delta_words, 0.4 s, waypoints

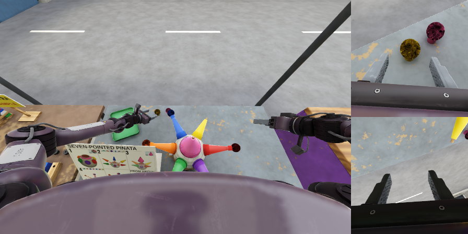R 404 473 269, -26 80 55, -95 -31 0, 62. L -175 702 477, 50 57 65, 79 0 -61, 70. Base. Head 0 57. Camera 1559, 0 84 54, 100 0 0

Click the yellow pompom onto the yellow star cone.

R right 0 L right 33 down 39 away 41 B500500500
